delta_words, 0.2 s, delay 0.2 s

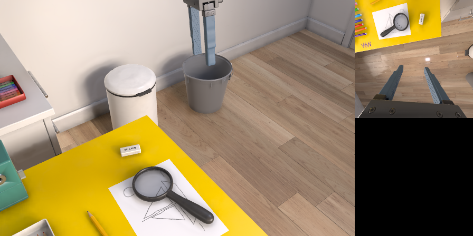R 51 367 615, 10 98 -16, -34 19 92, 57. Camera 1318, 0 66 75, 100 1 0

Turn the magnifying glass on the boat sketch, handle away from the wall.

R left 11 down 1 near 53 tipnear 3 cw 13 tipright 10 close 5
